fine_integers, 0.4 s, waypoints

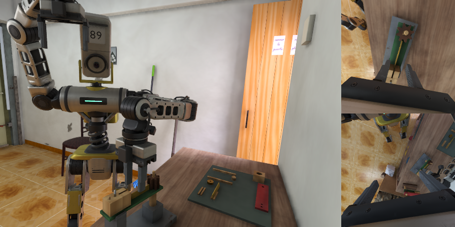R 340 -26 1410, 0 0 -100, 0 100 0, 110. L 516 201 1033, 0 0 -100, 72 69 0, 42. Base. Camera 989 213 1311, -97 16 -17, 16 99 5
34041,-2571,141033,2,31413,14,11000,51584,20144,103330,12275,28918,14,4162,0,0,0

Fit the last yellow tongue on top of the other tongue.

34065,-2533,141042,7,31415,9,11000,52211,25725,103847,5860,31115,6,4165,-4,-6,-2
